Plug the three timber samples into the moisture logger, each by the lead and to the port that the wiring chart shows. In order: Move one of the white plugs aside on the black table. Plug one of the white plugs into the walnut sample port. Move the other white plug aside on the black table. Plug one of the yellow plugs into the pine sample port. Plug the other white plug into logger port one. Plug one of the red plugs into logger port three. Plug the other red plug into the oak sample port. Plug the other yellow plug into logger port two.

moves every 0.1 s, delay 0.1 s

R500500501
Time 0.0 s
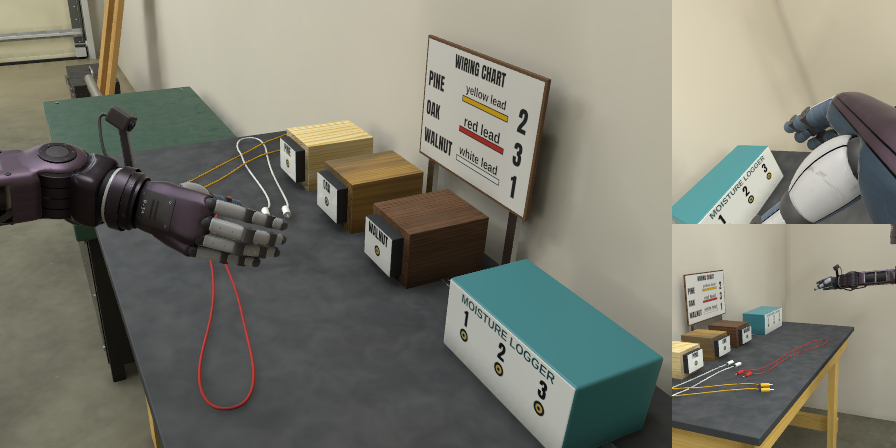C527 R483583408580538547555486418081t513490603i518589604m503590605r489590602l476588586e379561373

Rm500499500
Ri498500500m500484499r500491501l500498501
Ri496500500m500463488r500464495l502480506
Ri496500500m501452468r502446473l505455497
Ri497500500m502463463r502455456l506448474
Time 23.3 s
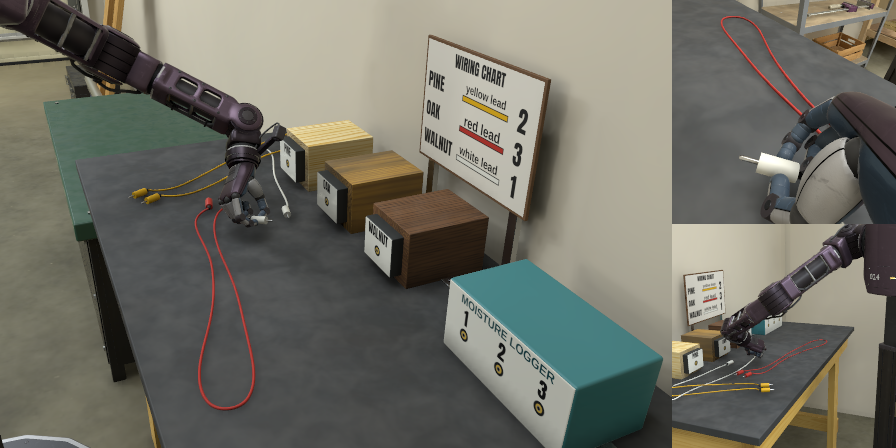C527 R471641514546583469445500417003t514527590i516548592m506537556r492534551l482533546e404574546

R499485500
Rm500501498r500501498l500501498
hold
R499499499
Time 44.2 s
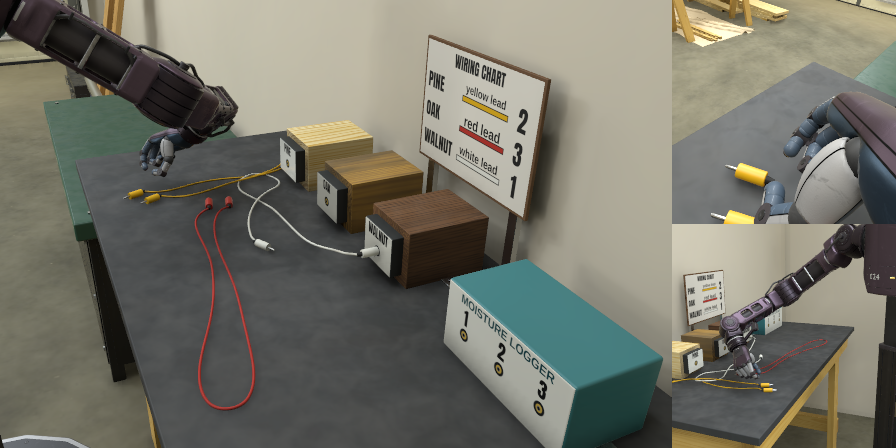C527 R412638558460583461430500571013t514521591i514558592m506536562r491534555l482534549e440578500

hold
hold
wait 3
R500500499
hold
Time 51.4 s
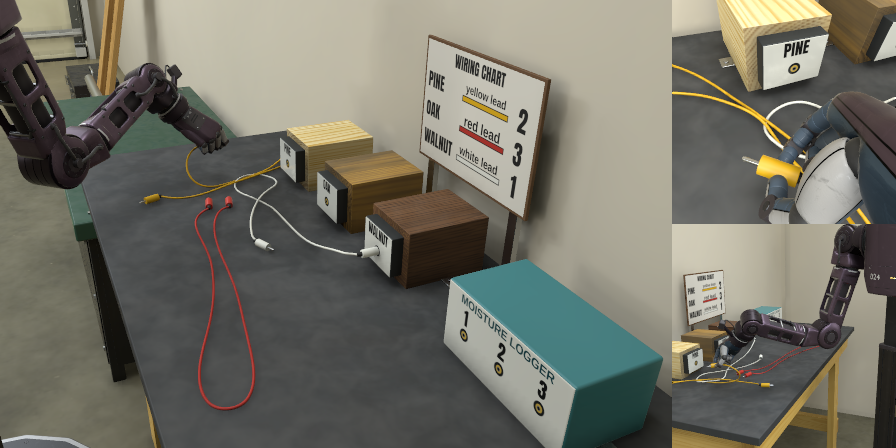C527 R442631580508584554591516461003t514526590i516546592m506537553r492534548l482534543e390608504

R521508483500529501500e480492530
R520507483500529501500e487490530
R521507484500529502500e494488530
R522507485500528502500e501486530
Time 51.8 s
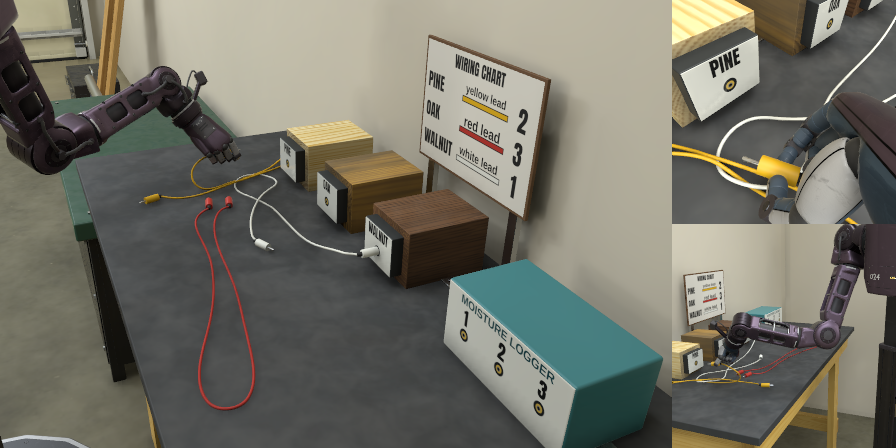C527 R452634573528583548568518429003t514526590i516546592m506537553r492534548l482534543e381605515

R522507488500524501500e508486527
R523507494500519501500e514485524
R526507501501513500500e519482524
R527507506500508500500e522481523
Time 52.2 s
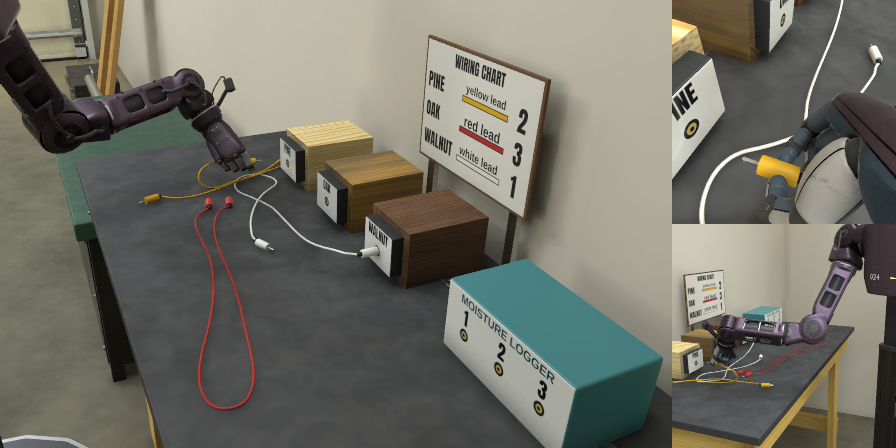C527 R463638569540584537542519411003t514526590i516546592m506537553r492534548l482534543e384599526

R524506508500503500500e523484516
R517504508
R509502504
hold
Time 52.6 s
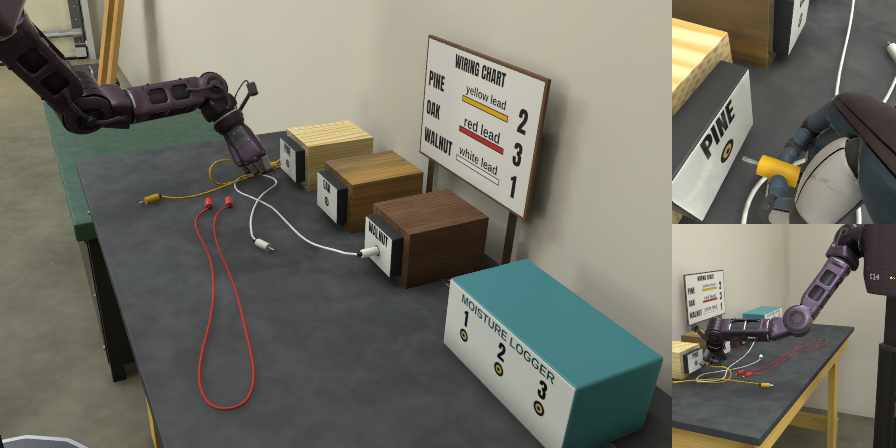C527 R472640572541584536538519410003t514526590i516546592m506537553r492534548l482534543e393593533

hold
hold
hold
R500499500501500499500
R501498500501500498500
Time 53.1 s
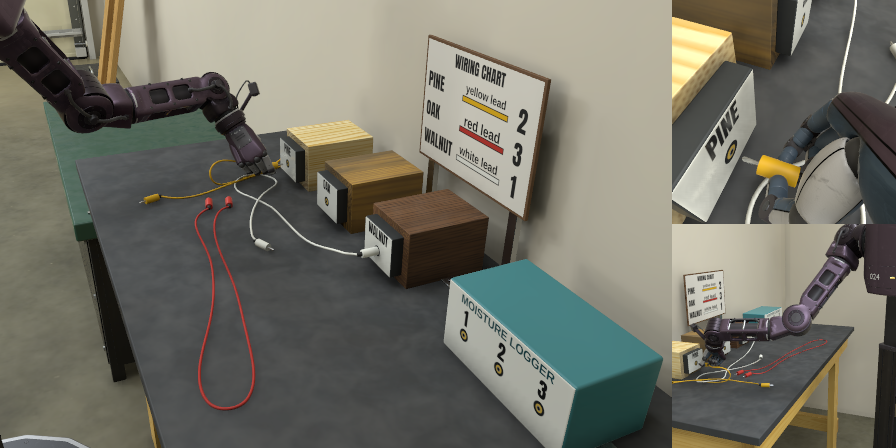C527 R472640572541584536538520410003t514526590i516546592m506537553r492534548l482534543e394592533

R502498501
R502498501
R503499501
R503500501
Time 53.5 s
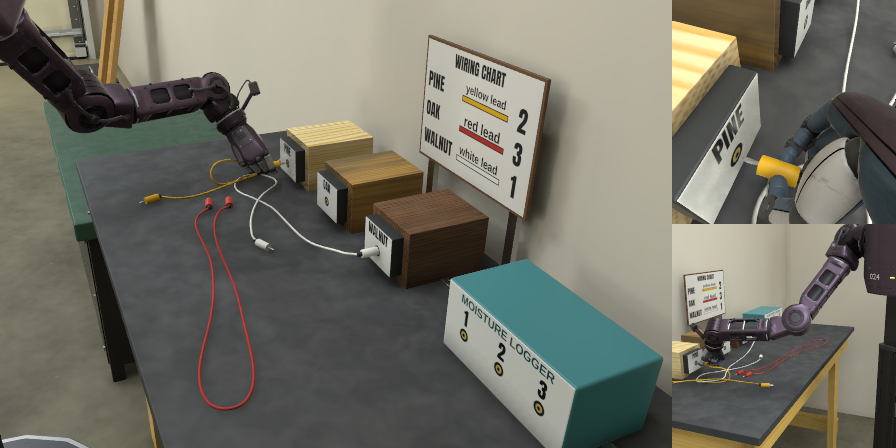C527 R473640573543583536539520410003t514526590i516546592m506537553r492534548l482534543e394592533

R503499501
R503499501
R501499501
hold
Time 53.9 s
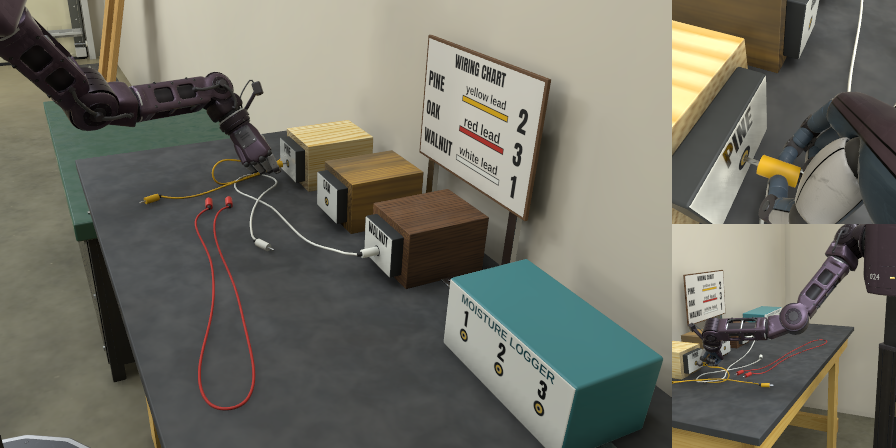C527 R475640573543583536539520410003t514526590i516546592m506537553r492534548l482534543e396591534

hold
R501499502t503517491i505481485r500501499l500501499
R503499503t503518490i505480484
R505499504
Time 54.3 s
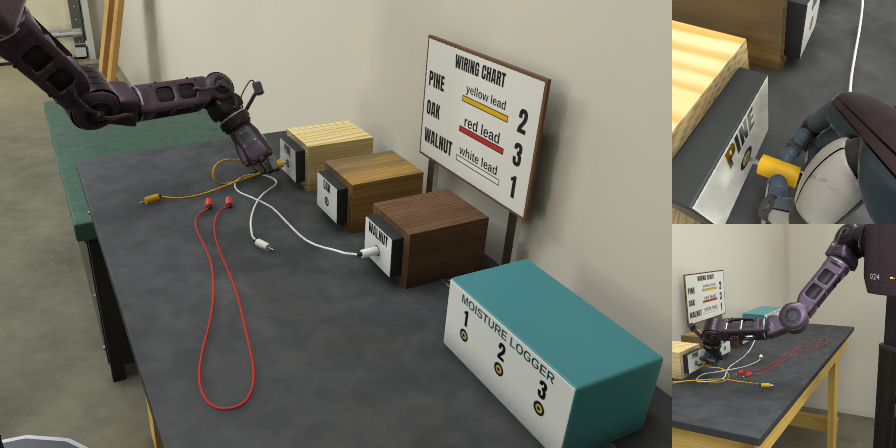C527 R475640573543583536539520410003t515526590i516546592m506537553r492535548l482534543e397591534

R506499504r500501500
R505499504
R506498504501499499500
R506498504
